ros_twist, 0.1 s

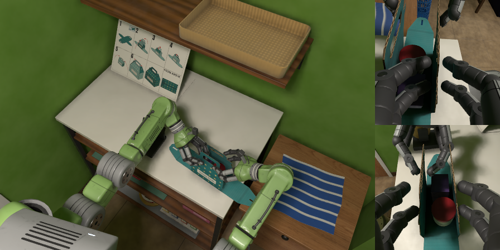R 637 -77 156, 13 81 -57, 99 -16 0, 59, tips 19 -42 147, 18 33 147, -18 36 147, -18 -34 147. L 622 12 125, -23 -76 -61, -97 16 17, 14, tips 18 13 146, 18 -16 146, -18 -16 146, -18 13 146. Base. Camera 78 -238 1232, 50 28 -82, 48 -87 -1

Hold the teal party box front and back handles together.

right_twist: {linear: {x: 0.015, y: -0.008, z: -0.004}, angular: {x: 0.00, y: 0.00, z: 0.00}}
right_gripper: {position: 0.039}
right_thumb: {thumb_x: 0.000, thumb_y: 0.058, thumb_z: 0.000}
right_index: {index_x: 0.000, index_y: -0.034, index_z: 0.000}
right_middle: {middle_x: 0.000, middle_y: 0.050, middle_z: 0.001}
right_ring: {ring_x: 0.000, ring_y: 0.029, ring_z: 0.001}
left_twist: {linear: {x: 0.024, y: 0.075, z: 0.065}, angular: {x: 0.00, y: 0.00, z: 0.00}}
left_gripper: {position: 0.045}
left_thumb: {thumb_x: 0.000, thumb_y: 0.060, thumb_z: -0.007}
left_index: {index_x: 0.000, index_y: -0.059, index_z: -0.007}
left_middle: {middle_x: 0.000, middle_y: -0.052, middle_z: 0.002}
left_ring: {ring_x: 0.000, ring_y: 0.056, ring_z: -0.008}
cmd_vel: {linear: {x: 0.000, y: 0.000}, angular: {z: 0.00}}
